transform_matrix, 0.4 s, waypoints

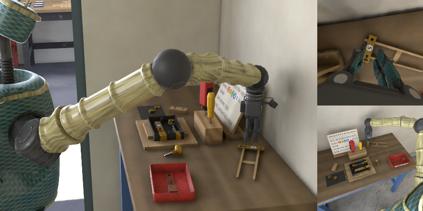R 824 -409 67, 0 0 -100, -72 -69 0, 31. Base. Camera -381 -1690 852, 49 79 -36, 85 -53 0
matrix: 0.690 -0.724 0.001 0.824 -0.724 -0.690 0.003 -0.409 -0.002 -0.003 -1.000 0.067; gripper: 0.031
base: 0.000 0.000 0.000

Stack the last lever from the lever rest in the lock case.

matrix: 0.692 -0.722 0.003 0.826 -0.722 -0.692 0.002 -0.405 0.001 -0.004 -1.000 0.027
